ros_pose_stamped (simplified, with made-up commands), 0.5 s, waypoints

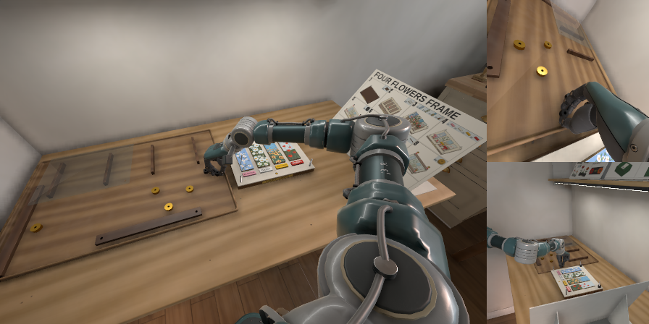R 545 -264 21, 0 1 -100, 83 56 0, 11, tips 15 32 125, 24 59 126, 7 57 126, -10 40 66, -21 39 60. Base. Head -38 46. Camera 116 -54 560, 55 -42 -72, -61 -79 0
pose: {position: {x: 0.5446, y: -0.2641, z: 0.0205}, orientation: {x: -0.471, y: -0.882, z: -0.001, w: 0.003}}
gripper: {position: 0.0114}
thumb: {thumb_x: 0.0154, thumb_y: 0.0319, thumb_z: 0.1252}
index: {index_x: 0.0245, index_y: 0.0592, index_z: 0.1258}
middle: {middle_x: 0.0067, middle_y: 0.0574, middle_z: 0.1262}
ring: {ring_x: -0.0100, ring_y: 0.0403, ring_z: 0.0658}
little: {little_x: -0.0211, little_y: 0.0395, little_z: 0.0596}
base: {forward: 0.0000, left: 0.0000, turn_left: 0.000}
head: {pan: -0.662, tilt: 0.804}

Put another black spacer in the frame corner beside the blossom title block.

pose: {position: {x: 0.5446, y: -0.2641, z: 0.0455}, orientation: {x: -0.472, y: -0.882, z: -0.001, w: 0.004}}
gripper: {position: 0.0000}
thumb: {thumb_x: 0.0165, thumb_y: 0.0435, thumb_z: 0.1209}
index: {index_x: 0.0229, index_y: 0.0537, index_z: 0.1232}
middle: {middle_x: 0.0057, middle_y: 0.0531, middle_z: 0.1231}
ring: {ring_x: -0.0100, ring_y: 0.0403, ring_z: 0.0609}
little: {little_x: -0.0203, little_y: 0.0395, little_z: 0.0554}
base: {forward: 0.0001, left: 0.0005, turn_left: 0.001}
